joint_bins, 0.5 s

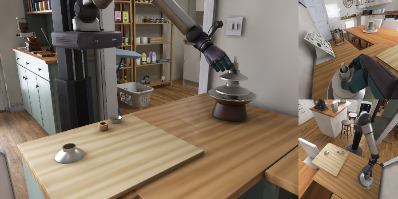R joints 0 68 34 78 57 -48 -4, 753 175 204, 59 36 -72, 55 -83 3, 25, tips 17 19 125, 15 72 125, 6 45 63, -10 43 56, -22 42 51. Torso joints 863. Camera 1086 -808 393, -59 75 -31, 79 62 0

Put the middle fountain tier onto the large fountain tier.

128 137 129 124 120 126 132 25 127 129 128 128 128 128 128 128 128 128 128 128 128 128 128 128
